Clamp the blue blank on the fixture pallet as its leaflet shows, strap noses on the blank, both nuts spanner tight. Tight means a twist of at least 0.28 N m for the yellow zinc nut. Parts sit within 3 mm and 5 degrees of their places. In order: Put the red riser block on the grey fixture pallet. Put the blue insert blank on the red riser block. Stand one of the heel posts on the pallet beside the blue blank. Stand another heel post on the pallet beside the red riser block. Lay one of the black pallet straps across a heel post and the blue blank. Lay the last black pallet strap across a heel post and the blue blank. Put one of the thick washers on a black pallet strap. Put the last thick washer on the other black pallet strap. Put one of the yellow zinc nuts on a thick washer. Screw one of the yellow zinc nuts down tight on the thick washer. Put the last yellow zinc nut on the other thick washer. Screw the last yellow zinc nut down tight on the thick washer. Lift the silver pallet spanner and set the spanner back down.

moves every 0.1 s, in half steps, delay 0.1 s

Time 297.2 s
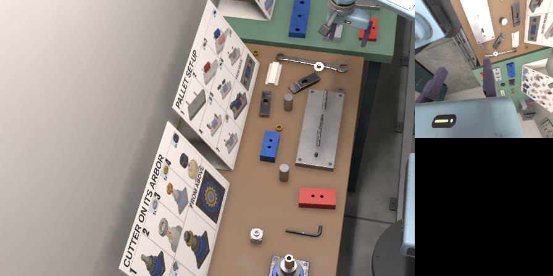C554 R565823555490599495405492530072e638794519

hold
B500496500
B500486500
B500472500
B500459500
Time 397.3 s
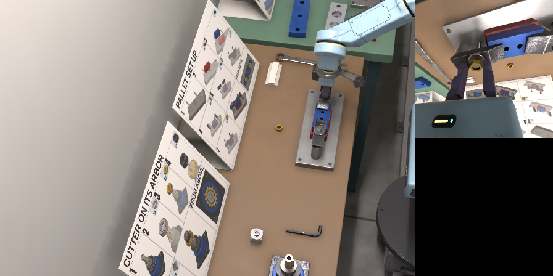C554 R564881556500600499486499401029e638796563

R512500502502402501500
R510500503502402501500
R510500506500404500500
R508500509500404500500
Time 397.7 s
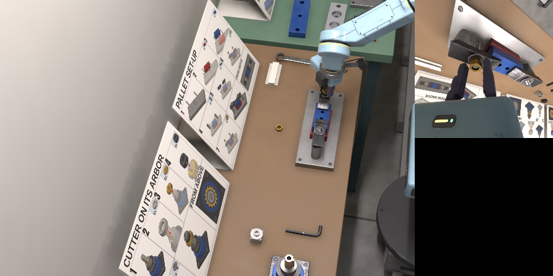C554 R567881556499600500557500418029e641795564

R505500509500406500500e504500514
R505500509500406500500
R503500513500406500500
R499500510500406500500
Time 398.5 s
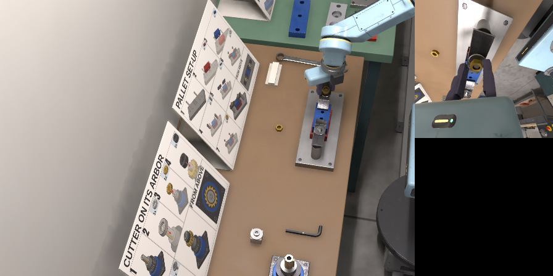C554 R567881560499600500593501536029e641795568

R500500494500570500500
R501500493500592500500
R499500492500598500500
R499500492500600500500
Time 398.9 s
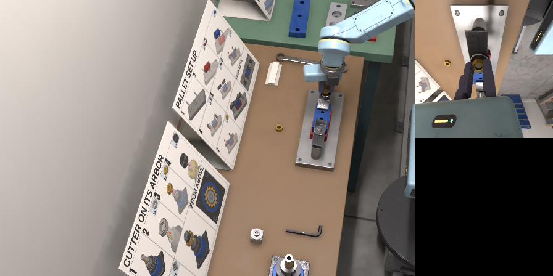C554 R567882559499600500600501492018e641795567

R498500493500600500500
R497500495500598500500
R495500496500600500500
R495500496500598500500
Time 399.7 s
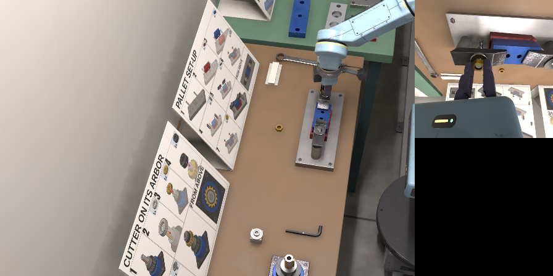C554 R564882557500600500497500400018e639796564

R495498503500602500500
R495498506500604500500
R496498507500604500500
R496498507500604500500
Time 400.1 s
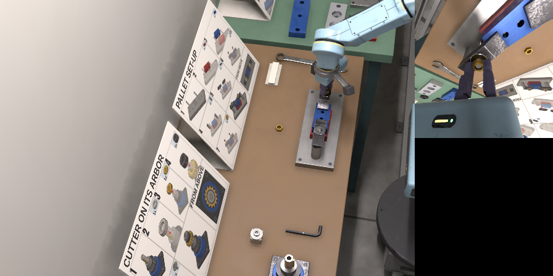C554 R563882558500600500428500431018e637796562

R499498507500604500500
R501498508500604500500
R504498508500604500500
R504498508500604500500
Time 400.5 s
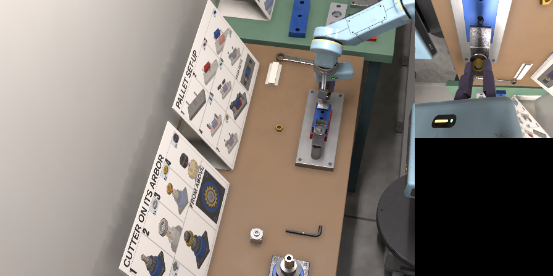C554 R562882559500600500400500503018e637796561

R505498507500604500500
R508498506500602500500
R508498506500602500500
R509498505500600500500
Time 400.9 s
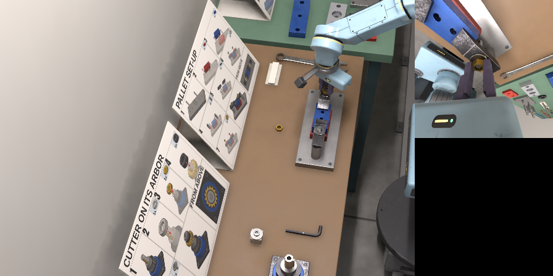C554 R563882561500600500432500574018e637796559

R509498502500596500500
R507498501500580500500
R507498501500560500500
R504498501500530500500
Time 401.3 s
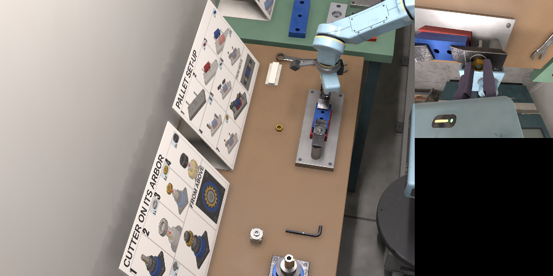C554 R564882562500600500496500600018e638795558

R503498500500508500500
hold
hold
R499498504500476500514
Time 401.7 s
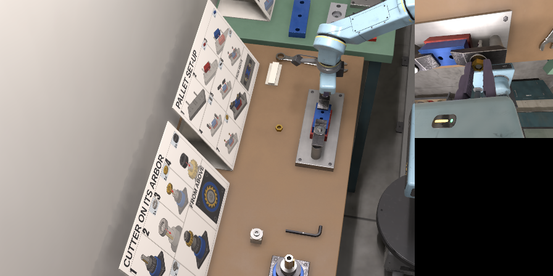C554 R565882562500600500510500600018e639795558

R496498507500448500511
R494498508500422500500
R490500499500408500500
R488500495500400500500e491504514
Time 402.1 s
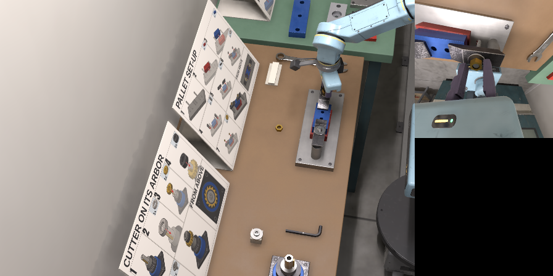C554 R564882563500600500475500597029e638796559

R490500494500396500500
R491502492500396500500
R495502488500396500500
R496500486500396500500
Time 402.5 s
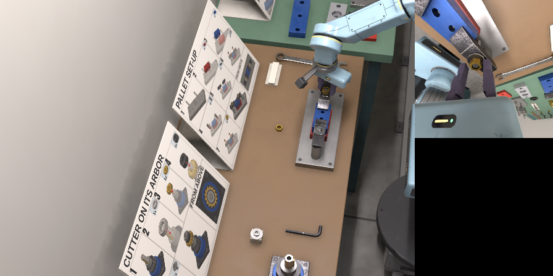C554 R562882561499600500415500552029e637796561

R499498489500398500500
R499500489502398501500
R502500488502396501500
R507500488501396498500
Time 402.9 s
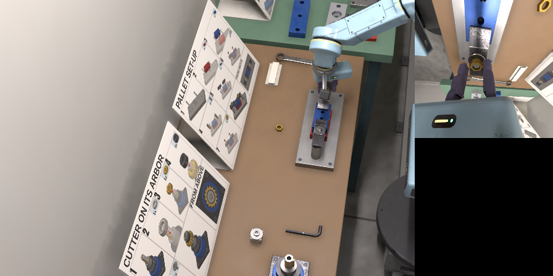C554 R561882559499600500403499476029e636796562

R509500489501396498500
R509500492500398500500
R509500495500398500500
R511500496500400500500
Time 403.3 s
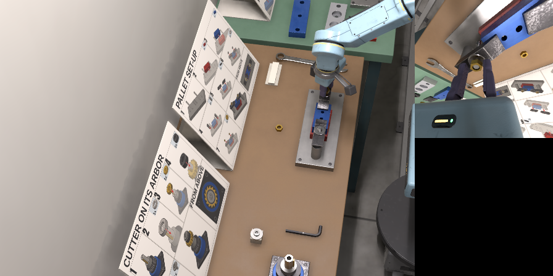C554 R563882556499600500450499414029e637796563

R511500499500400500500
R513500500500400500500
R513500503500400500500
R510500506500402500500
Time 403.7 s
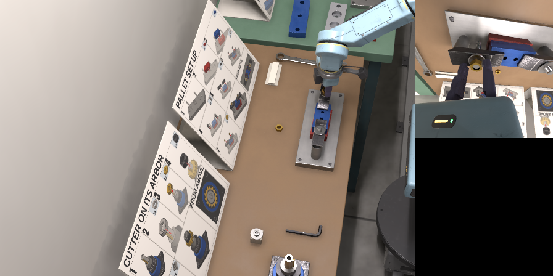C554 R565882556500600499523500403029e639795564

R509500508502404501500
R508500506502406501500
R506500508500406500500e504500514
R504500511501404498500
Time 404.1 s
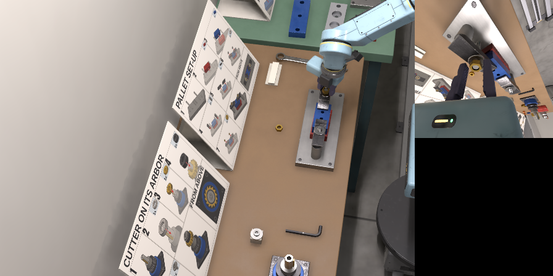C554 R568882557499600500583501444029e641795565

R503500513500406500500
R501500508500406500500
R495500509500420500500
R491500505500442500471
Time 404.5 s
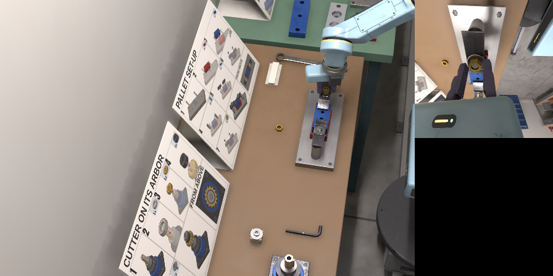C554 R568882560499600500599501513029e642795568

R494500500500484500500
R498500496500534500500
R500500494500570500500
R501500493500590500500
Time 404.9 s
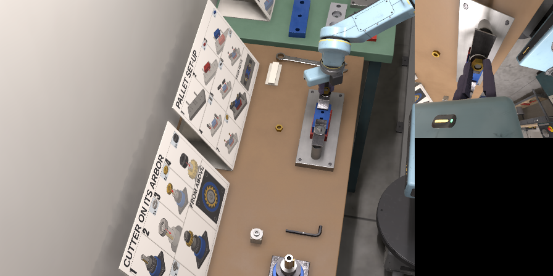C554 R567882560499600500597501525019e641795568

R501500493500598500500
R498500493500600500500
R498500493500600500500
R497500495500598500500
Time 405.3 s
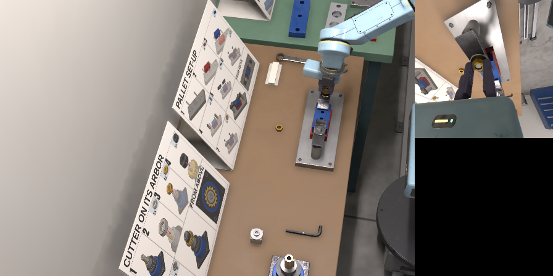C554 R567882558499600500589501455018e640795566

R495500496500600500500
R494500498499600502500
R494500498499598502500
R494500500500600500500
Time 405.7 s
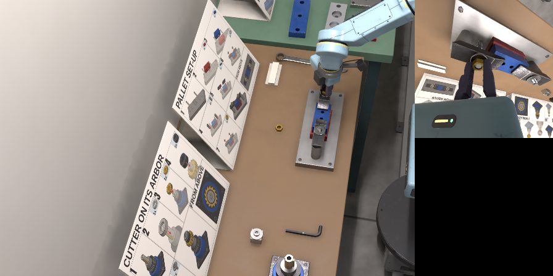C554 R565882557499600500534500406018e639796564

R494500500500600500500
R495500503500598500500
R495500503500600500500
R496500505500604500500
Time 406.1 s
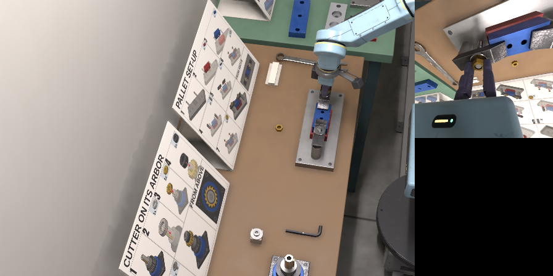C554 R564882557499600500460500408018e638796563

R496500507500606500500
R498500506499604502500
R499500507499604502500
R501500508497604500500
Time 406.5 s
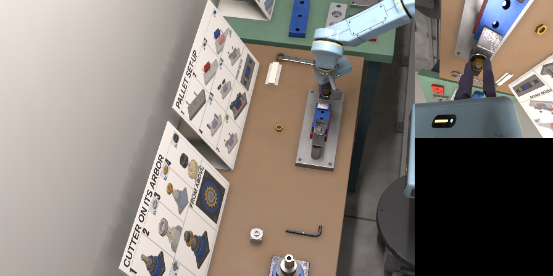C554 R562882559499600500407499464018e637796562

R504500508498604499500
R504500508500602500500
R505498507500602500500
R508498506500606500500
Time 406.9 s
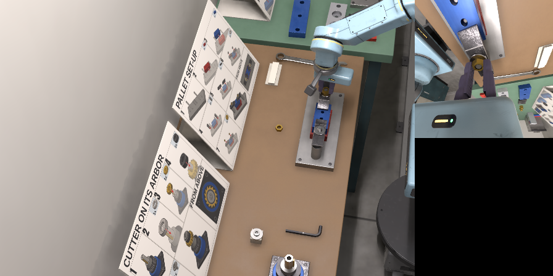C554 R562882560499600500409499541018e637796560

R508498506499602502500
R507498504499600502500
R509498502500596500500
R507498501500580500500
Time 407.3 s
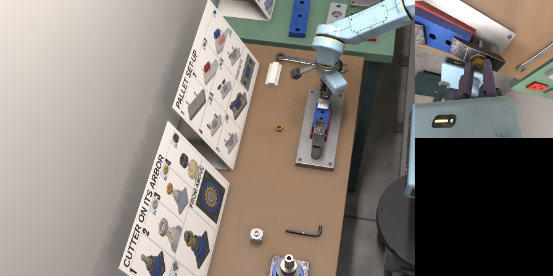C554 R564882561499600500465500594018e638796559

R507498501499560502500
R504498501499530502500
R502498501500510500500
hold
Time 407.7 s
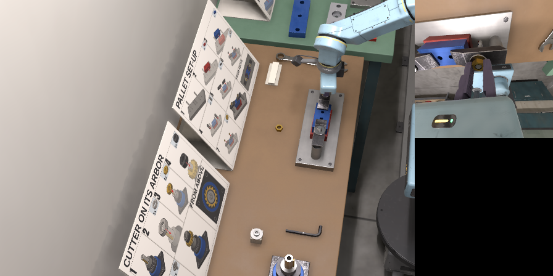C554 R565882562499600500509500600018e639795558

hold
R499498504500474500515
R495498509500448500511
R494498508500426500500
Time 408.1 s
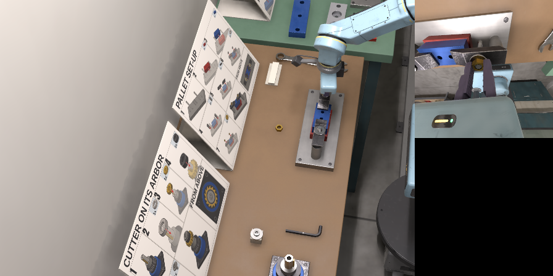C554 R565882562499600500502500600019e639795558

R490502499501408498500
R490502494501400498500
R488500493500398500500e491504514
R492500491500396500500
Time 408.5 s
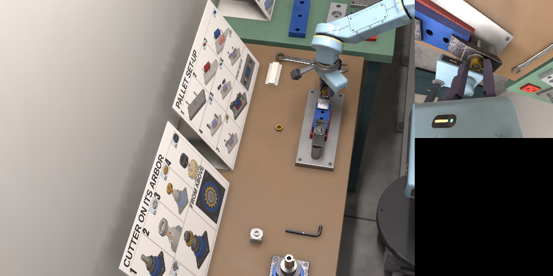C554 R563882562499600500441500581029e637796559

R495500491501396498500
R496500486501396498500
R497500487500396500500
R500500487500396500500
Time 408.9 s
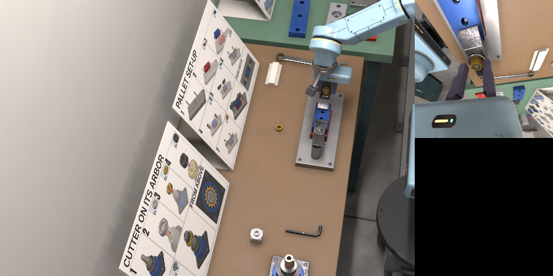C554 R561882560500600500401500515029e636796561

R505500488500396500500
R506500490500396500500
R508500491500398500500
R509500492501398498500
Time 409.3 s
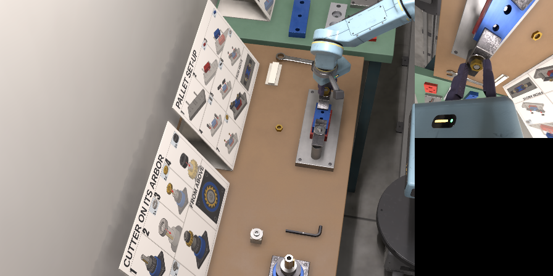C554 R562882557499600500420499440029e637796562

R511500493501398498500
R511500496500400500500
R511500499500400500500
R512500502500400500500
